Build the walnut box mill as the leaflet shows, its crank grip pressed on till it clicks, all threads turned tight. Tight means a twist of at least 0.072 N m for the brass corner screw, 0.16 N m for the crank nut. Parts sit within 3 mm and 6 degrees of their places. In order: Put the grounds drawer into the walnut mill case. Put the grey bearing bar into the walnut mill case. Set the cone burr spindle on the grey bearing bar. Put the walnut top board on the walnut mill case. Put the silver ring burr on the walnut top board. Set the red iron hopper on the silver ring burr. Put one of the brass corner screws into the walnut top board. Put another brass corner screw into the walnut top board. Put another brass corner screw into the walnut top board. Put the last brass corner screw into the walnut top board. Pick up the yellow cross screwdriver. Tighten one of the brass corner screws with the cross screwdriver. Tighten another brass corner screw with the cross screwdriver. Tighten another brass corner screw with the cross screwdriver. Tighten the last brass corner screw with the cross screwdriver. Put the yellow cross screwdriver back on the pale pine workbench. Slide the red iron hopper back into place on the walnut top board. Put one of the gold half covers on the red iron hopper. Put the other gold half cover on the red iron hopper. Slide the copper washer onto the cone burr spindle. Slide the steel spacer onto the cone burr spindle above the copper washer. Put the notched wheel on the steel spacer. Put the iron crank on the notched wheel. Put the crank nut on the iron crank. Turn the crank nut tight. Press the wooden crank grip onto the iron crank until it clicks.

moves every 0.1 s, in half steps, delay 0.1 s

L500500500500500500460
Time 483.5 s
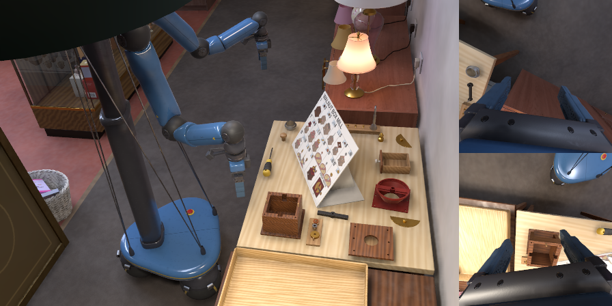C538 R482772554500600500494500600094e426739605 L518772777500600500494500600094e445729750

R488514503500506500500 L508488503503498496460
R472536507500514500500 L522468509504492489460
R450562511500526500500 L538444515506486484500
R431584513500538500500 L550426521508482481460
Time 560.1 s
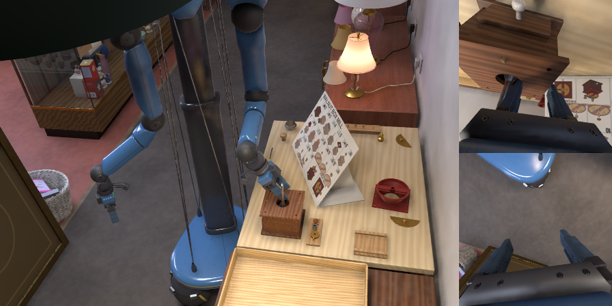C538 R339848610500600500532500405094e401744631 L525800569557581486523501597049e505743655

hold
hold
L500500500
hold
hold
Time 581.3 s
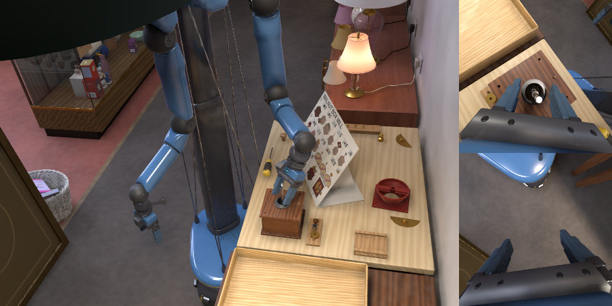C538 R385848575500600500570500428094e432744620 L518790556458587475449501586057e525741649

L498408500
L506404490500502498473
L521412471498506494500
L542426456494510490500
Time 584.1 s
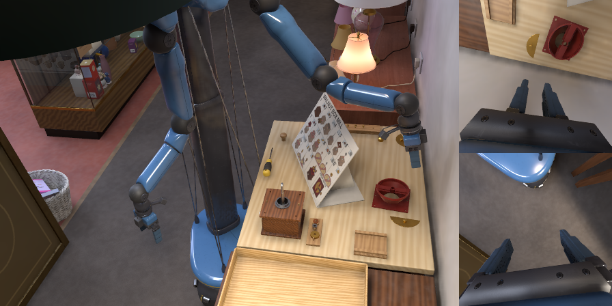C538 R385848575500600500570500428094e432744620 L637771560523597488528506596030e567714624

L501592552506510494500
L488594549504508496500
L480592547504506496500
L472586543
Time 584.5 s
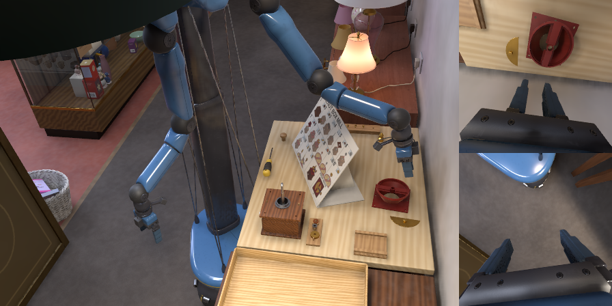C538 R385848575500600500570500428094e432744620 L635791571525596490535500594030e563721631

L468578537500504498500
L475562527
L483544517
L492526508
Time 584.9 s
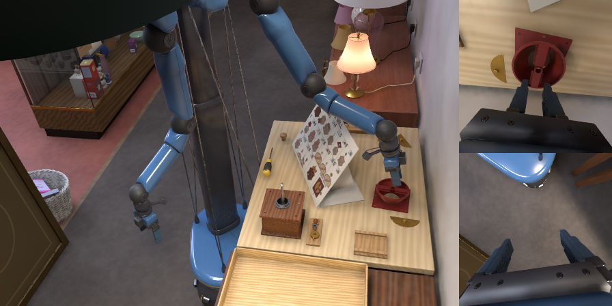C538 R385848575500600500570500428094e432744620 L630805577526596490536500593030e559727636

hold
hold
L500500500
hold
L500512500
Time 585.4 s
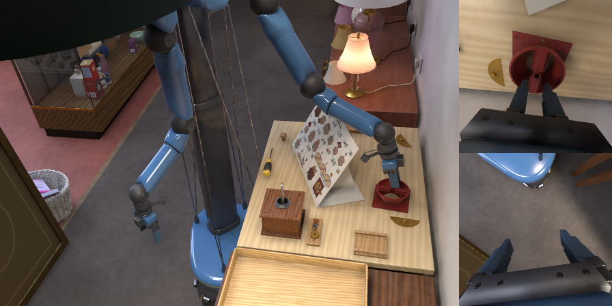C538 R385848575500600500570500428094e432744620 L629806577526596490536500593030e558727636

L500530500
L500538500
L500534500
L500522500
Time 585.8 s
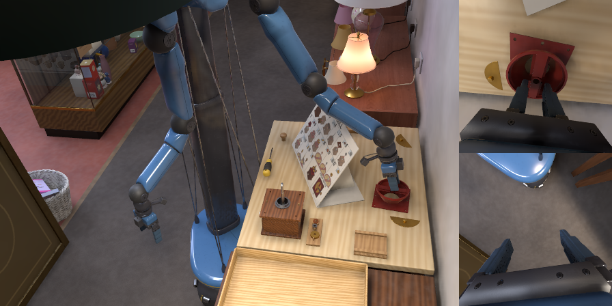C538 R385848575500600500570500428094e432744620 L629812577526596490536500593030e561724633

hold
hold
L500500500500500500470
hold
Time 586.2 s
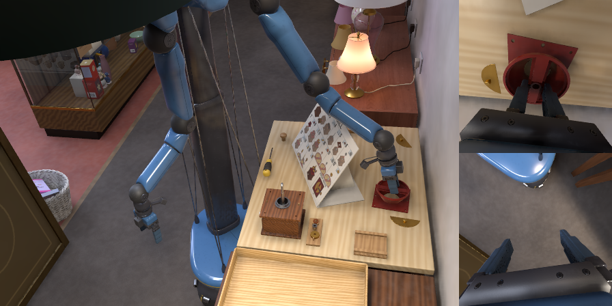C538 R385848575500600500570500428094e432744620 L629814577526596490536500593030e562723633

hold
hold
hold
hold
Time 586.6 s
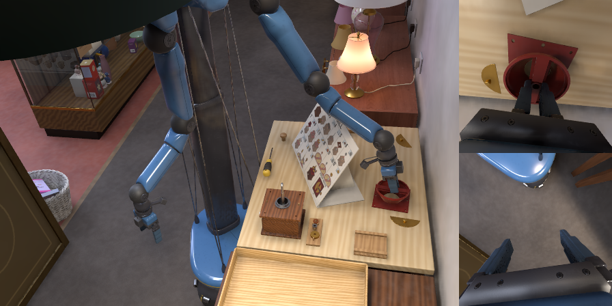C538 R385848575500600500570500428094e432744620 L629814577526596490536500593019e562723633

hold
hold
L502490496
L506478490
L515462477
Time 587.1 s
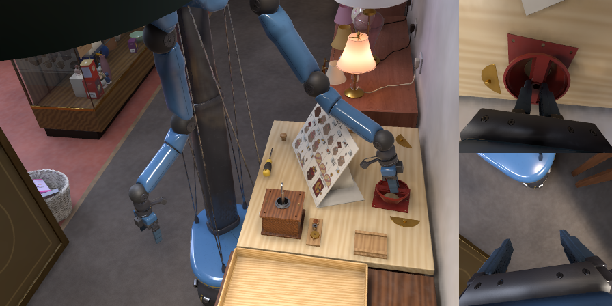C538 R385848575500600500570500428094e432744620 L629814577526596490536500593019e562723632

L516446463
L507434444500500500500
L491430432
L474436425502500500500
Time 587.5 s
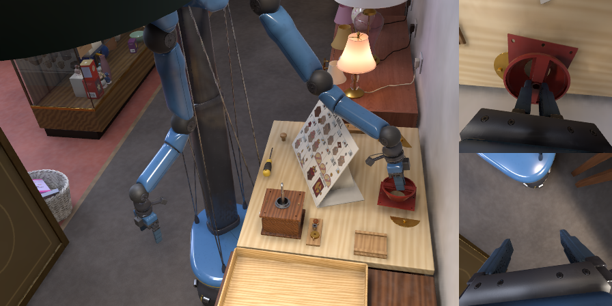C538 R385848575500600500570500428094e432744620 L632802567525596490536500593019e564717625

L458444426
L443450429
L433454435500500500500
L425458438
